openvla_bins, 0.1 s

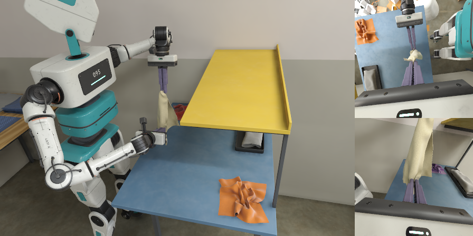R -74 60 1235, 29 -17 94, 96 7 -28, 5. L -64 -131 1206, 3 94 34, -96 -7 28, 3. Base. Camera 841, -9 -85 -52

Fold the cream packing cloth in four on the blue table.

128 128 128 128 128 128 77 128 127 127 128 128 128 0 128 128 128
